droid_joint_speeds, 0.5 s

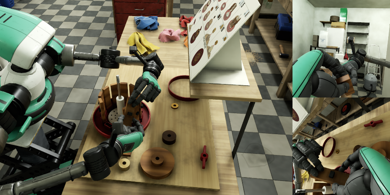R joints 120 75 -93 95 151 -60 46, 534 -204 245, -29 95 -14, 87 20 -44, 14, tips 16 27 124, 15 67 125, 7 45 63, -10 43 56, -22 42 51. L joints 93 12 -56 67 137 -54 -18, 542 -156 279, -48 -75 -45, -46 65 -60, 7, tips 15 -33 124, 24 -55 125, 7 -56 125, -10 -41 62, -21 -40 56. Torso joints 153. Base. Camera 652 -749 826, -8 75 -66, 99 10 -1

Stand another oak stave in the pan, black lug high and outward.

[0.00, -0.02, 0.02, -0.09, 0.01, -0.07, -0.02, 0.80, -0.003, -0.023, 0.004, -0.003, 0.021, 0.004, 0.000, 0.000, 0.000, 0.000, 0.000, 0.000, 0.000, 0.000, 0.000, 0.00, 0.00, 0.00, 0.00, 0.00, 0.00, 0.00, 1.00, 0.000, 0.000, 0.000, 0.000, 0.002, 0.000, 0.000, 0.000, 0.000, 0.000, -0.001, -0.005, -0.001, -0.002, -0.007, 0.000, 0.000, 0.000, 0.000]
